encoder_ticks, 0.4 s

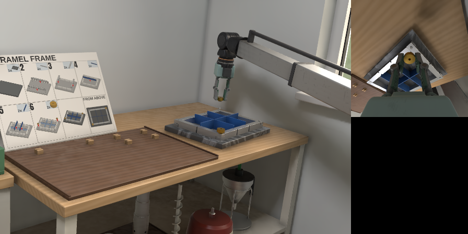R joints 15 97 288 288 0 -95 -161, 1051 -273 108, 4 -1 -100, -57 -82 -2, 27. Torso joints 578. Base. Camera -150 1242 521, 67 -70 -26, -70 -70 9
2222,3152,288,288,2050,971,221,27,578,0,0,2048

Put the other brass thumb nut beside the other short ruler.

2225,3152,293,293,2045,955,193,0,578,0,0,2048
